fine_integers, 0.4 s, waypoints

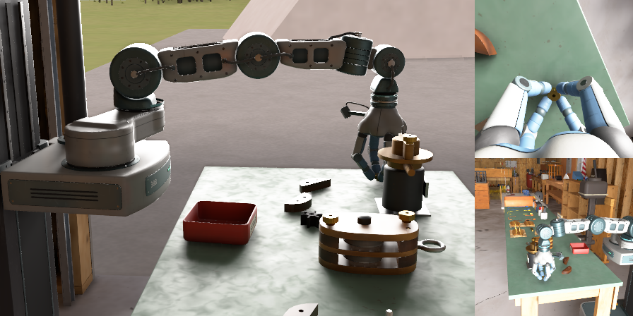R 632 271 21, 0 0 -100, 96 28 -1, 21, tips 0 -20 156, 19 0 155, 0 20 155, -19 0 155. Base. Camera 549 -1211 449, -16 95 -26, 99 17 0
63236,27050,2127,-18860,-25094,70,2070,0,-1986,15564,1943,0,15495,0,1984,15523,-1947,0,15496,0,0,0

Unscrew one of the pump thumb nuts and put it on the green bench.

63236,27050,1527,-18835,-25119,76,552,0,-1876,15563,1241,-300,15102,-100,1366,15229,-1217,-300,15210,88,0,7
